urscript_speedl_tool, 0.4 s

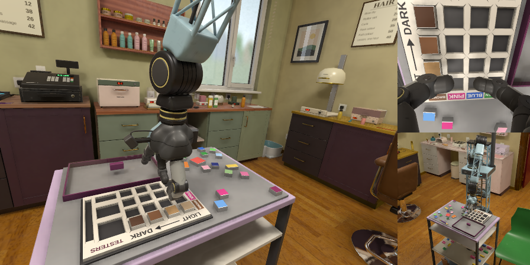R -57 274 418, -4 100 7, -46 -8 88, 28, tips 0 -27 157, 30 125 157, 0 24 161, -30 122 160. Base. Camera 329, 2 28 96, 100 -8 0

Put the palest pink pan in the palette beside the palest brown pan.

speedl(in_tool([-0.199, 0.127, 0.009, 0.00, 0.00, 0.11]), a=5)
rq_move(209)
set_thumb([0.000, 0.000, 0.000])
set_index([0.000, 0.000, 0.000])
set_middle([0.000, 0.000, 0.000])
set_ring([0.000, 0.001, 0.001])
set_base([0.000, 0.000, 0.000])
